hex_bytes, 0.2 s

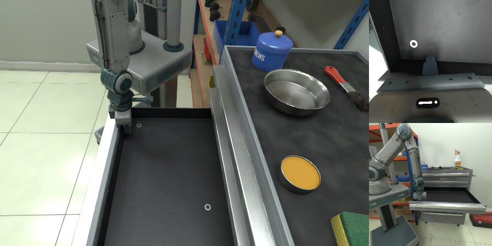R -173 605 501, 0 100 -1, 19 -1 -98, 0. Camera 634, 5 74 67, 100 -6 0

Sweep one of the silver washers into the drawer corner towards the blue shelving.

7C17FE802800800800FFF
